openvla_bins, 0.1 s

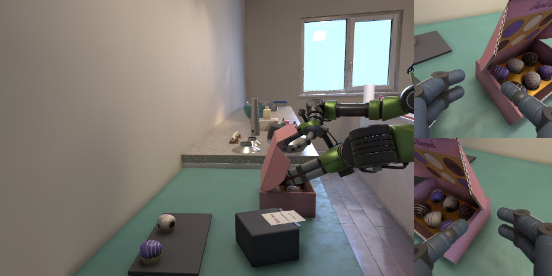R 304 30 1133, -76 59 -27, -42 -15 89, 36, tips 0 -27 145, 12 26 147, -12 26 146. L 242 94 802, -58 40 71, 72 -16 68, 44, tips 0 31 145, 12 -30 146, -12 -30 146. Base. Camera 394, -4 -98 -18

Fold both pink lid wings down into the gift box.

123 127 124 128 128 128 73 128 128 128 128 128 128 128 128 128 124 126 133 128 130 128 81 128 125 128 128 131 128 128 131 128 128 128 128
